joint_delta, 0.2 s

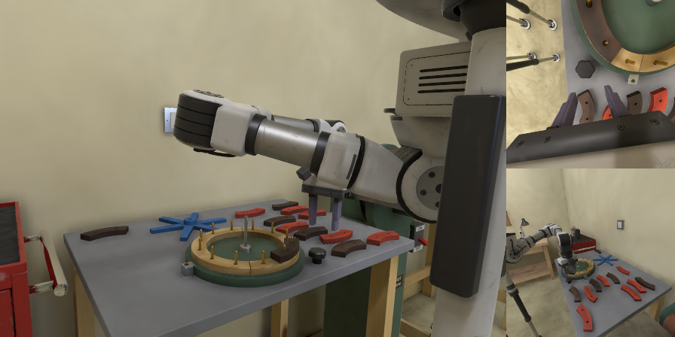R joints -47 103 85 137 78 85 -15, 542 -124 93, 0 1 -100, 96 27 0, 50. Torso joints 643. Base. Camera -7 499 351, 80 -58 -15, -59 -81 3

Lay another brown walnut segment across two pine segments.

R606496525461517488510500 B500500500
